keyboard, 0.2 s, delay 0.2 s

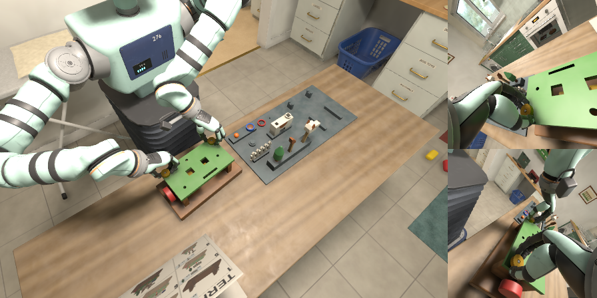R -174 579 300, 1 100 0, 83 0 55, 22, tips 13 20 105, 20 55 105, 6 55 105. L -48 580 409, 0 100 0, -98 0 19, 20, tips 13 -24 105, 20 -56 106, 5 -57 106. Base. Camera 699, -1 84 54, 100 1 0

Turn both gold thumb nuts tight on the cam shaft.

R> a1 e1 x22 thumb 4 24 -16 index -2 -13 -7 middle 0 -12 -7 L> e1 x20 thumb 1 -10 -6 index 0 6 -3 middle -1 6 -3
